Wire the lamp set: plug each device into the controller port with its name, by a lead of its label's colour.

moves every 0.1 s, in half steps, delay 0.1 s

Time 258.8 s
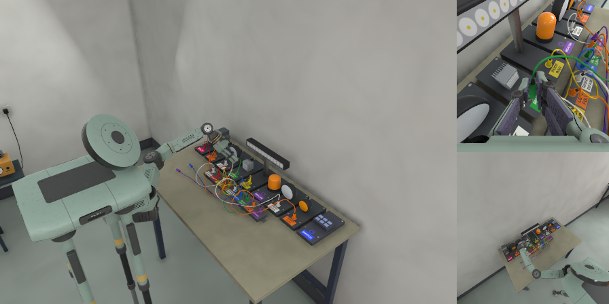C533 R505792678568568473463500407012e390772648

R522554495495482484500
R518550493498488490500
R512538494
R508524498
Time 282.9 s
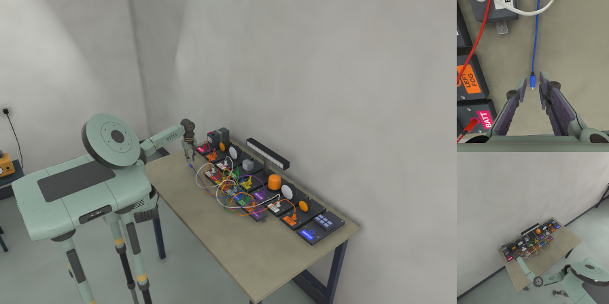C533 R435808704501600500413501451024e370763643

R502532500
R500536500502500502500
R500534500
R502528498
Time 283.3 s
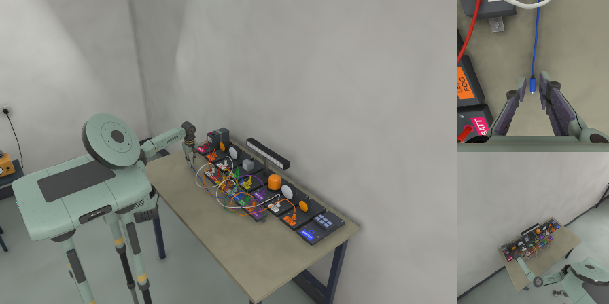C533 R435814704500600500413500451024e369765644

R500520500
R500510500
R500504500
hold
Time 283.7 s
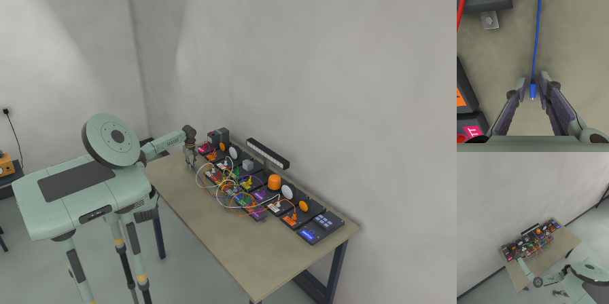C533 R435819704499600500413500451024e369767644

R500500500500500500476
hold
hold
hold
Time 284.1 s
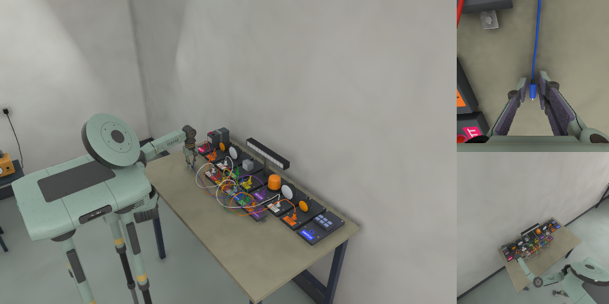C533 R435819704499600501413500451018e369767644

hold
hold
hold
hold
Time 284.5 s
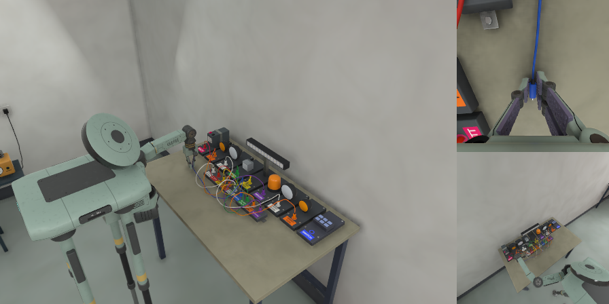C533 R435819704499600501413500451012e369767644

R499496482
R497490460498500500500
R494484438496496498500
R491480424496492496500
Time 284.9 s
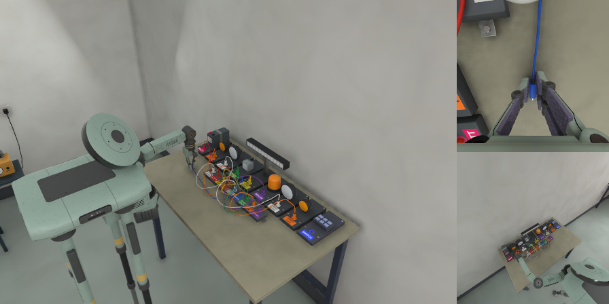C533 R435819701499600501413500451012e366767643

R491476410492488496500
R490472398490484494500
R492472392488482492500
R492472388488482492500
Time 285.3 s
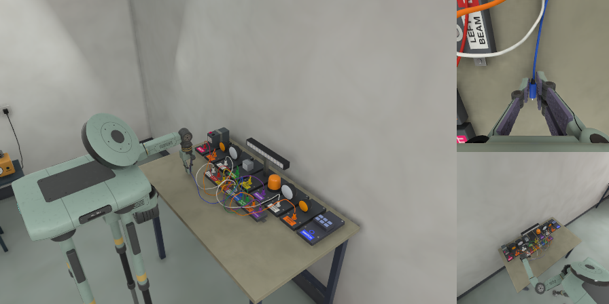C533 R433813681503600497418500443012e354765638

R496472388488482492500
R504474392488482492500
R514476391488480492500
R522476391488480490500
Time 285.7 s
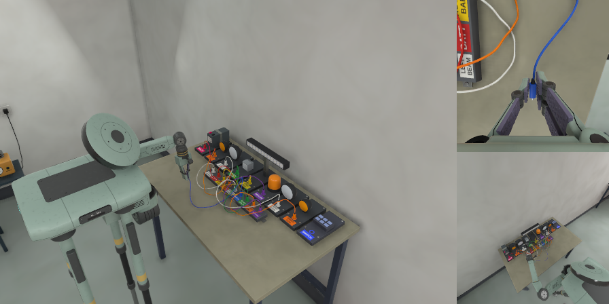C533 R432808660509599491425501434012e344763631

R532478393490480490500
R542480396490482490500
R553482400490482490500
R559484406490482488500e518480507
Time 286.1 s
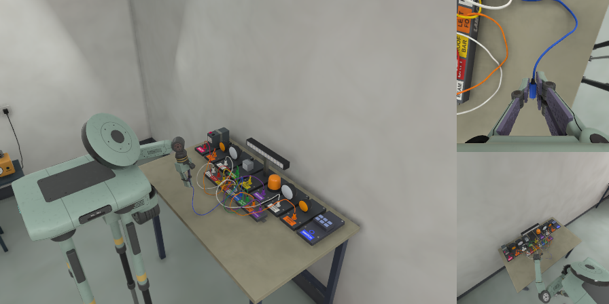C533 R439803634518597486437500423012e341761629

R565486406492480488500e526474511
R567486408492480488500e534468513
R567486410492482488500
R569486408494482486500
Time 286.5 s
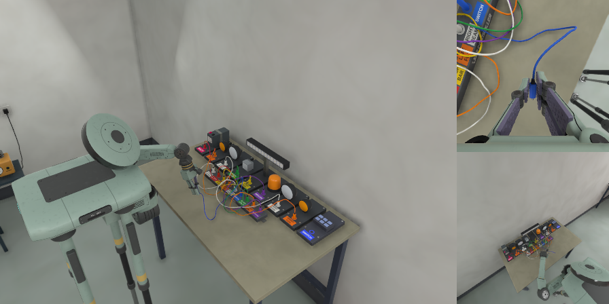C533 R452800613527595484448500414012e347755631

R567486410494482486500
R567486408494482488500e571478528
R567486410494482488500e585496537
R569486408494480486500e605504538
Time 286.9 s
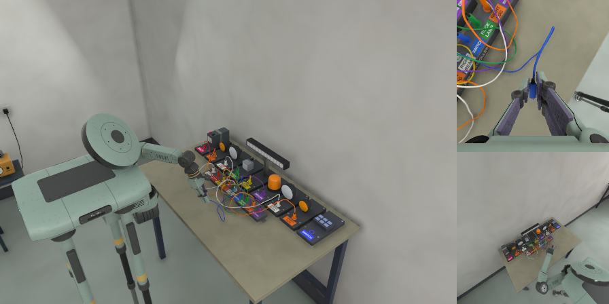C533 R466797594536592485460501408012e360747635

R569486408496480486500e621506536
R569486408496482486500e637508527
R571486413496482486500e638496511
R577486419498482486500e646494497
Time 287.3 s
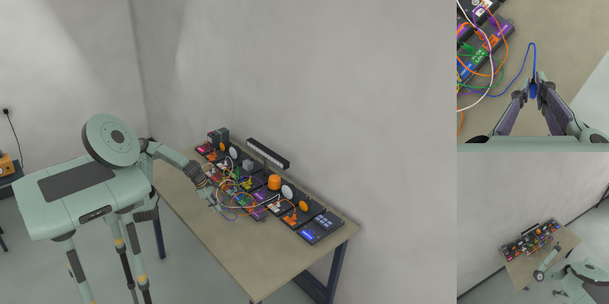C533 R479794576545588488473501404012e386747642

R588488429498482486500e656508487
R596488439498482486500e651522479
R602490450498480486500e633514465
R607490462500480486500e619518460
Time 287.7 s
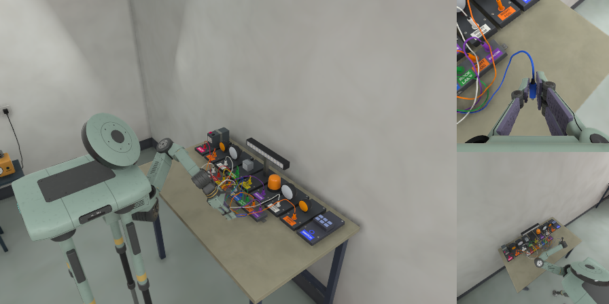C533 R499792558556583493487500401012e418748639

R611492476500482486500e599514457
R614494488500482486500e577502457
R616494496502480486500
R614494498502480486500
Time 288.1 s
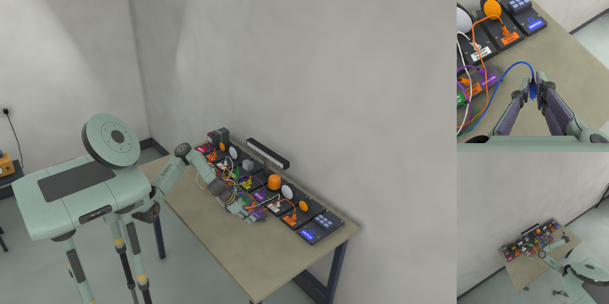C533 R523790552563577501502500400012e440750630

R616494500502482486500
R616494502502482486500
R612494502504482486500
R616496500504480486500
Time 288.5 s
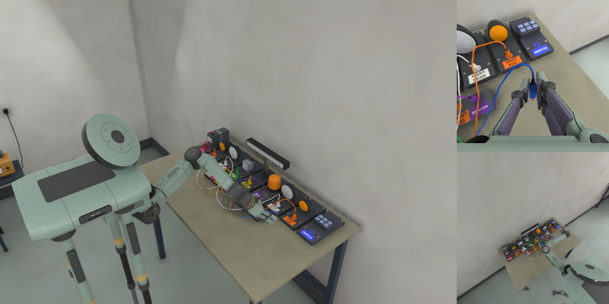C533 R547789551569572511516500401012e454749619

R614500500504480486500
R612504504506482486500
R610512506506482486500
R608524508506482488500
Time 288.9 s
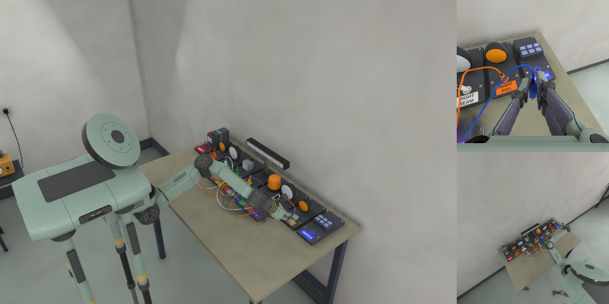C533 R572789551573565523530500405012e467752604

R596540513506484488500
R579550515504488490500
R559554518504492494500e521528459
R539548517
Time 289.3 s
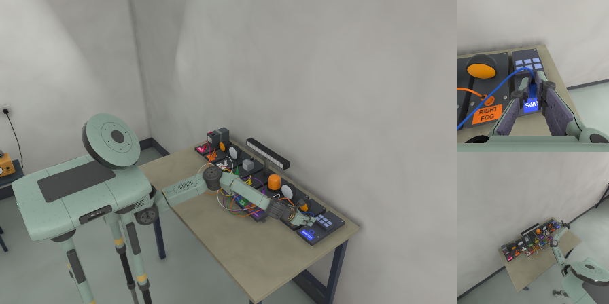C533 R591795552574559533541500409012e477761589

R522534513502500498500
R514526512500500498500
hold
R502502502
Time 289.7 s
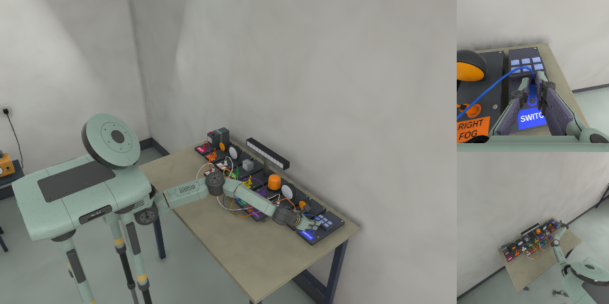C533 R598805555574557535543501410012e479765585

R500500500
hold
hold
R502508500
R502516500
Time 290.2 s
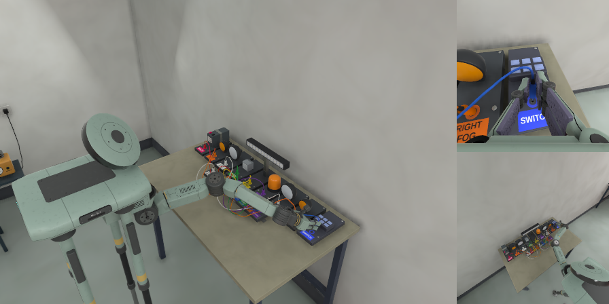C533 R599806555574557535543500410012e479765585

R502518500
R500514500
R500510500
R498510500
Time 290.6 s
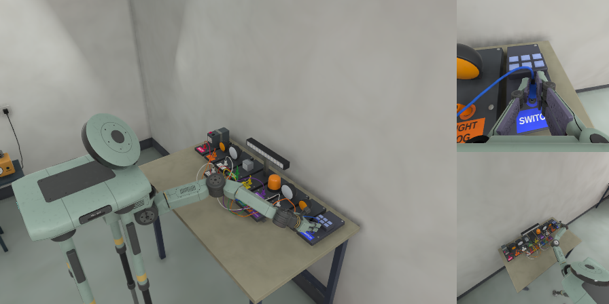C533 R599809555574557535543500410012e479767585

R498510500
R496508498
R492508496
R488508494
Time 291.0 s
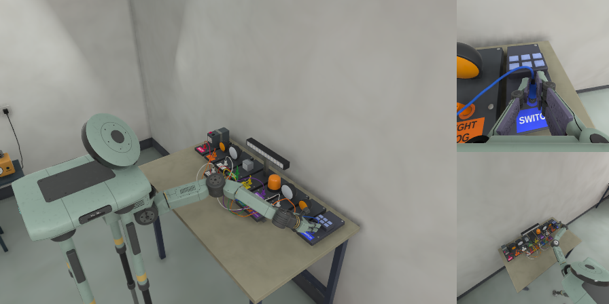C533 R599809555575556536543500410012e479767585

R484508495
R482510493
R484510493
R486512494
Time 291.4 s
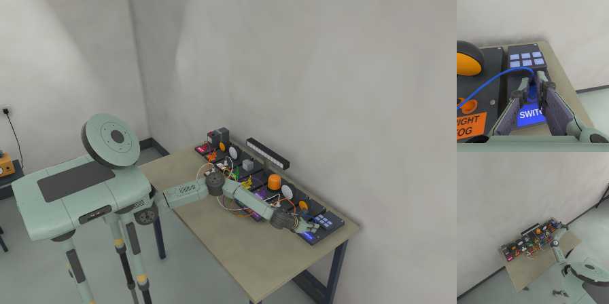C533 R597809554576555535543500410013e479766587

R490510496
R492510498
R496510498
hold
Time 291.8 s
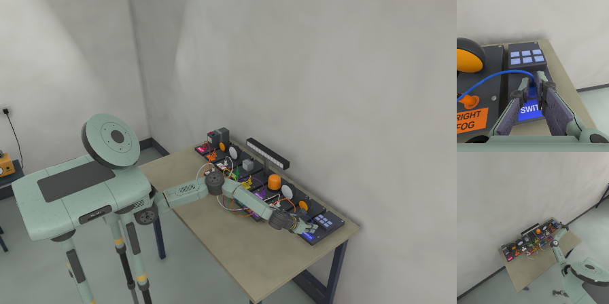C533 R595809554575555536543500410012e478766588

hold
R500516500
R502522502
R502526502
R502524502
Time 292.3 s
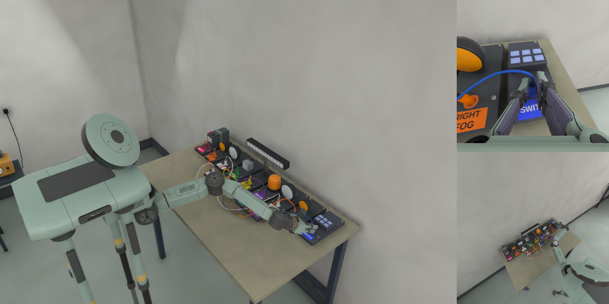C533 R595810554575556536543500410012e479766587

R502526502
hold
hold
R502518502
R502510500
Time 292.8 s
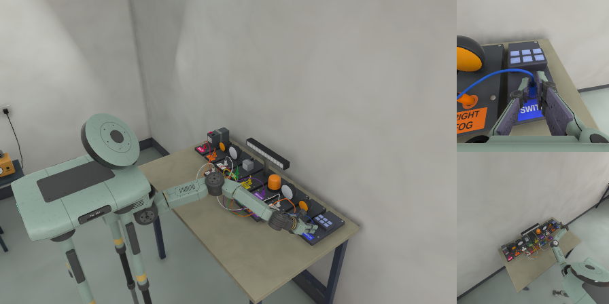C533 R595810554576555536543500410012e479767587

R502504500
R502498500
hold
R500498500
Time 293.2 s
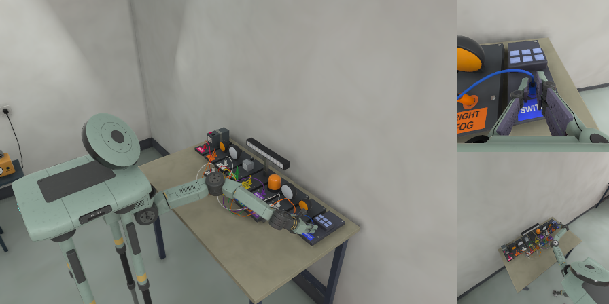C533 R595810554574557535543500410012e479766587

hold
hold
hold
R500498500500500500512
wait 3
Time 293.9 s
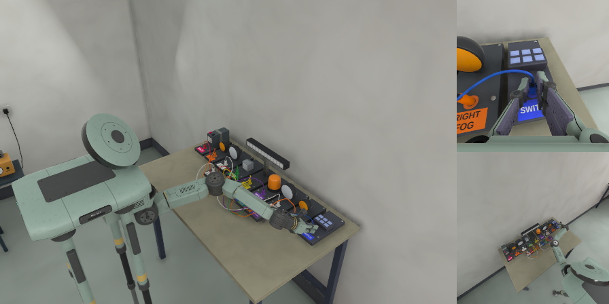C533 R595809554574557535543500410016e479766587

hold
hold
R486490494500500500516
R474476487
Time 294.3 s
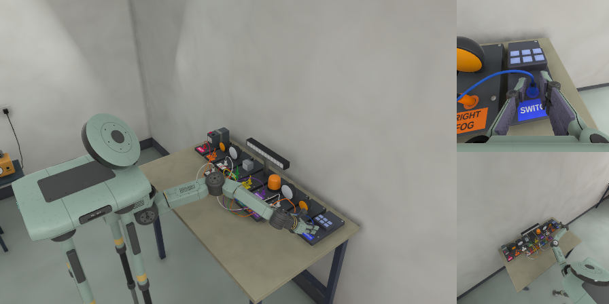C533 R595809554574557535543500410024e479766587

R463456483
R457442479500500502500
R449430472498500504500
R441426468496498506500
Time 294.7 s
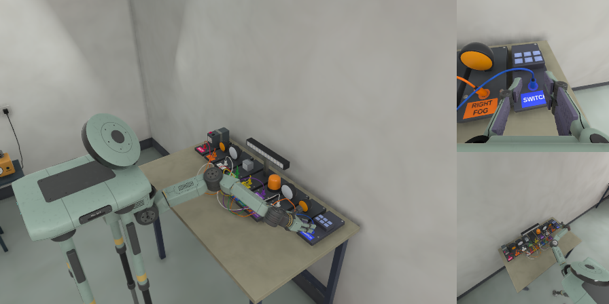C533 R588801550574557535542500409040e476760590

R431434458496498506500
R422448447498500508500e490468498
R424464445498500508500e498488496
R428472450496498506500e500490492
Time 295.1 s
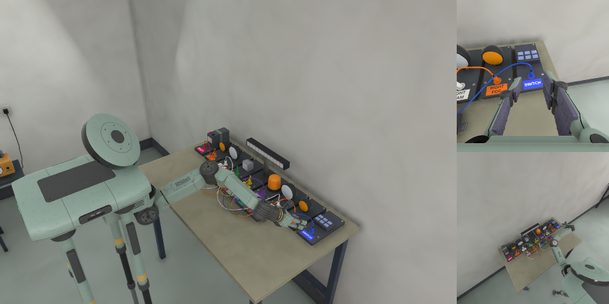C533 R573787541572561534542500409040e473751591

R438480456
R451486464498498504500
R465492473
R479496485
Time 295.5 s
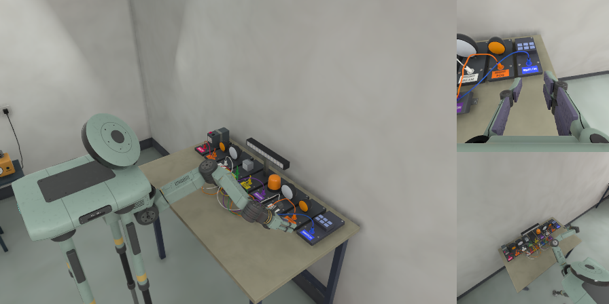C533 R559782532570563533543500410040e473749590

R490498492
hold
hold
hold
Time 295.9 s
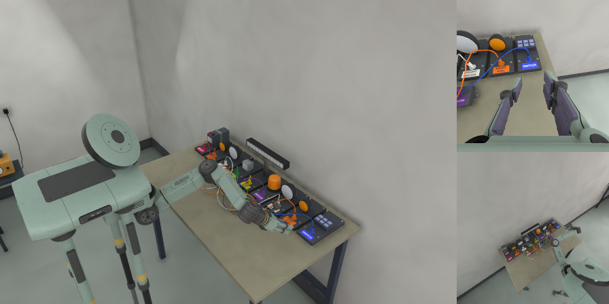C533 R556781529569564533544500410040e473748589

hold
hold
hold
hold
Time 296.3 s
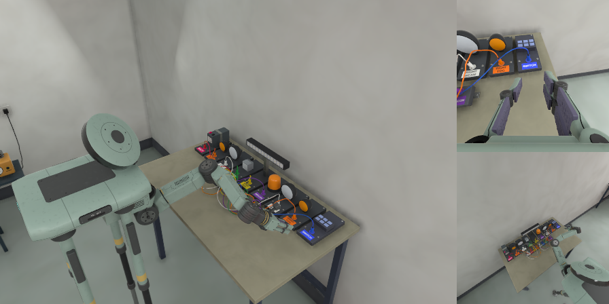C533 R556781529569564533544500410040e473748589

hold
hold
hold
hold
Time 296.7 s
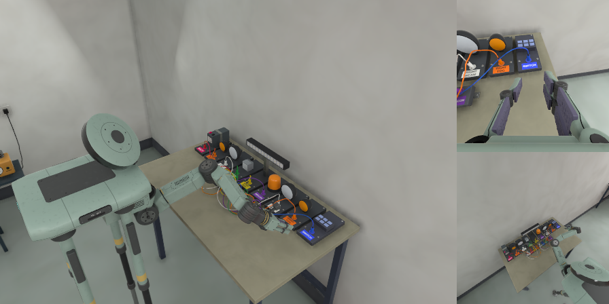C533 R556781529569564533544500410040e473748589

done
